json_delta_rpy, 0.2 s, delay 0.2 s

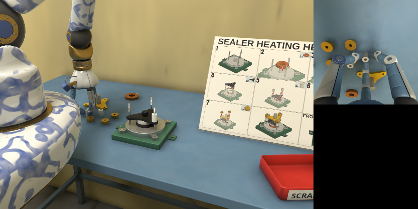R 412 87 21, 0 0 -100, 50 87 0, 15, tips 0 -16 146, 13 8 146, -14 8 146. Base. Camera -280 -458 404, 85 35 -39, 38 -92 0

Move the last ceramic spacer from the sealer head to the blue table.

{"arm": {"position": {"x": -6.0, "y": -27.4, "z": 25.0}, "grip": 0.13}}
